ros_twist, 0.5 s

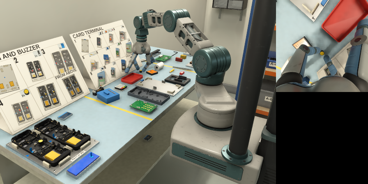R 616 -353 27, 0 4 -100, 100 -10 0, 21, tips 0 -20 158, 124 0 138, 0 20 158, -124 0 138. Base. Camera -164 855 586, 50 -75 -44, -83 -55 0

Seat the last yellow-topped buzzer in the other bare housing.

twist: {linear: {x: -0.001, y: 0.000, z: -0.010}, angular: {x: 0.00, y: 0.00, z: 0.00}}
gripper: {position: 0.014}
thumb: {thumb_x: 0.000, thumb_y: 0.011, thumb_z: -0.001}
index: {index_x: 0.000, index_y: 0.000, index_z: 0.000}
middle: {middle_x: 0.000, middle_y: -0.011, middle_z: 0.000}
ring: {ring_x: 0.000, ring_y: 0.000, ring_z: 0.000}
cmd_vel: {linear: {x: 0.000, y: 0.000}, angular: {z: 0.000}}
